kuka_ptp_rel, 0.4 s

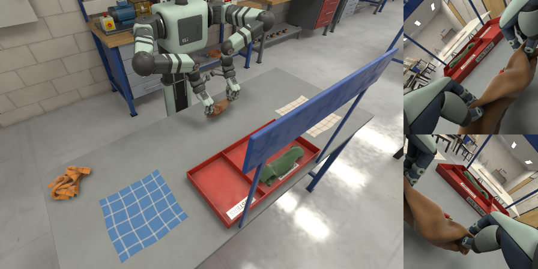R joints 85 32 75 125 71 50 0, 428 -91 91, -1 11 -99, 100 0 -1, 0, tips 13 30 105, 18 42 106, 6 42 106, -11 38 102. L joints 95 20 65 125 71 47 16, 418 58 97, 0 -11 -99, -100 0 0, 2, tips 14 -22 104, 17 -36 103, 4 -37 105, -10 -39 102. Torso joints 835. Base. Camera 1089 -581 770, -58 39 -72, 56 83 -1

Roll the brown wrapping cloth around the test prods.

R: PTP_REL {A1 -0.21, A2 0.25, A3 0.19, A4 -0.69, A5 -0.93, A6 -0.92, A7 -1.30}
L: PTP_REL {A1 -0.36, A2 0.80, A3 0.08, A4 -0.83, A5 -1.79, A6 -0.69, A7 -2.98}
L: GRIP(0.0)
